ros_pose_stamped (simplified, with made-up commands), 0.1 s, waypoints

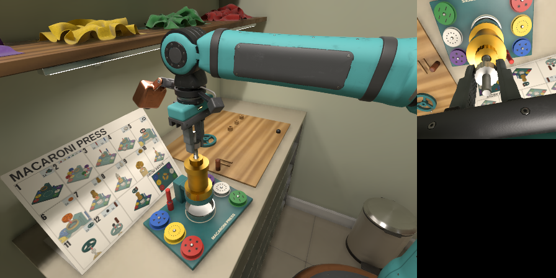R 586 20 263, 0 0 -100, 16 99 0, 27. Camera 337 404 559, 41 -75 -52, -89 -46 -4
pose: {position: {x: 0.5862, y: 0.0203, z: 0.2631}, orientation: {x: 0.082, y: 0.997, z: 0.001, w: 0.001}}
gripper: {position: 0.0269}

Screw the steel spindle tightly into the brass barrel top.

pose: {position: {x: 0.5859, y: 0.0204, z: 0.2630}, orientation: {x: 0.300, y: 0.954, z: 0.001, w: 0.001}}
gripper: {position: 0.0000}
